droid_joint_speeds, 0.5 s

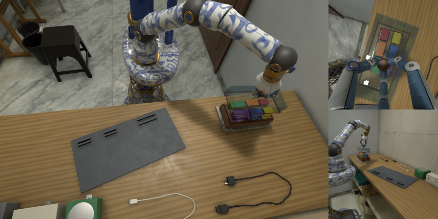R joints -40 45 4 54 17 75 53, 469 471 1013, -13 32 -94, 96 -21 -20, 24, tips 0 -19 146, 17 11 146, -17 12 146. Torso joints 483. Base. Camera 841 -46 1610, -49 12 -87, 14 99 6

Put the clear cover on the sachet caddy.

[-0.01, 0.09, 0.03, -0.03, 0.01, -0.07, -0.08, 0.94, 0.000, 0.000, 0.000, 0.000, 0.000, 0.000, 0.000, 0.000, 0.000, 0.000, 0.000, 0.000, 0.000]
